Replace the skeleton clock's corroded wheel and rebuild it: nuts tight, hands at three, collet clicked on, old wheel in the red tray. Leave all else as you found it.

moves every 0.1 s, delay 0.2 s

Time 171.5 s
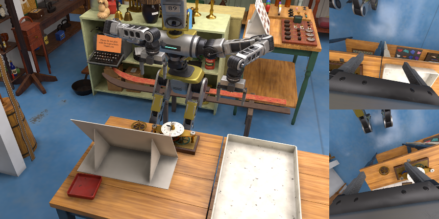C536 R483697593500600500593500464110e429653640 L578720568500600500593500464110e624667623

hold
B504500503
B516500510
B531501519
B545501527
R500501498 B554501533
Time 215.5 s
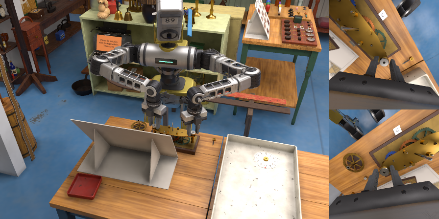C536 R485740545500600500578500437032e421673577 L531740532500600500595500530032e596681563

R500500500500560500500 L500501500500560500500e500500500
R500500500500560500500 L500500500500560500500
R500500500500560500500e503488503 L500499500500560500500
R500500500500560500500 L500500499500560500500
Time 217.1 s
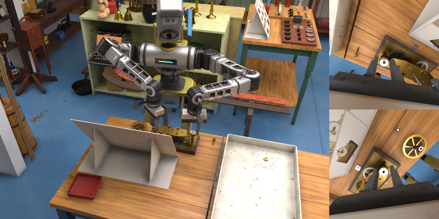C536 R485740545500600500466500594032e433651583 L531740532500600500403500524032e596684563

R500500500500526500468 L500500500500526501468
R500500500501512500500 L500500500500512500500
hold
hold
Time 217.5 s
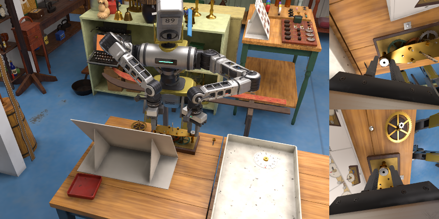C536 R485740545500600499521501598023e436649584 L531740532500600500430500571023e596686563

R500500501500496500500 L500500500500496500500e499495500
R500500501500476500500 L500500500500476500500
R500500501500455500500 L500500500500455500500
R500500501500445500500e488511495 L500500500500445500500
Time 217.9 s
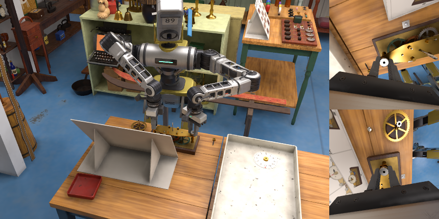C536 R485740545500600500516500599022e435650584 L531740532500600500426500568022e596684563

R500500501500443500500 L500500500500444500500
R500500501500442500500 L500500500500443500500
R500500501500442500500 L500500500500443500500e499496500
R500500501500443500500 L500500500500443500500
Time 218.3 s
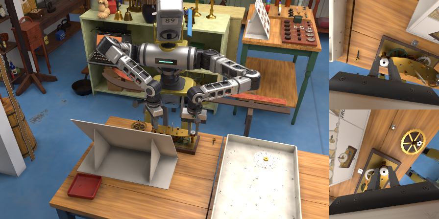C536 R485740545500600500441500580022e430655582 L531740532500600500400500494022e596685563

R500500501500443500500 L500500500500443500500
R500500501500442500500 L500500500500443500500
R500500501500442500500e494510497 L500500500500443500500e499497500
R500500501500443500500 L500500500500443500500
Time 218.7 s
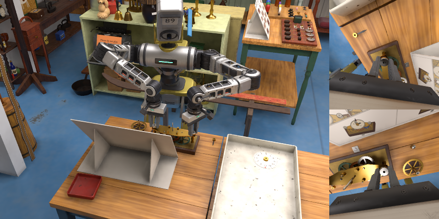C536 R485740545500600500400500509022e426661580 L531739532500600500438500421022e596684563

R500500501500443500500 L500500500500443500500
R500500501500442500500 L499500500500443500500e500498500
R500500501500442500500 L499500500500443500500
R500500501500442500500 L500500500500443500500
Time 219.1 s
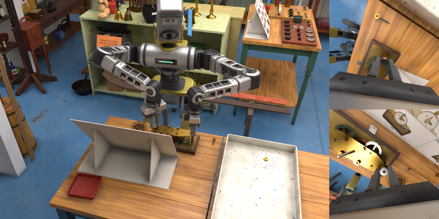C536 R485739545500600500427500431022e424665578 L531739532500600500518500402022e596683563

R500500501500443500500 L500500500500443500500e499497500
R500500501500443500500e498506499 L500500500500443500500
R500500501500442500500 L500500500500443500500
R500500501500442500500 L500500500500443500500
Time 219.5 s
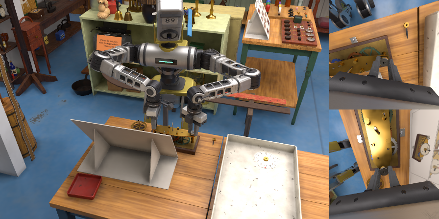C536 R485739545500600500503500400022e422669578 L531739532500600500586500449022e596681563

R500500501500442500500 L500500500500444500500e499497500
R500500501500442500500 L500500500500444500500
R500500501500443500500 L500500500500443500500
R500500501500443500500e498505500 L500500500500443500500e500496500
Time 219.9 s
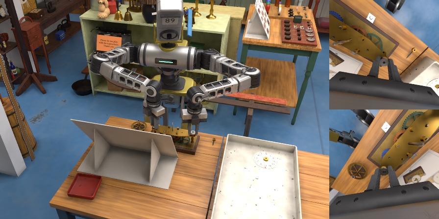C536 R485739545500600500577500436022e421673577 L531739532500600500596500529022e596681563

R500500501500442500500 L500500500500443500500
R500500501500442500500 L500500500500443500500
R500500501500446500500 L500500500500447500500
R500500501500466500500 L500500500500466500500e499496500
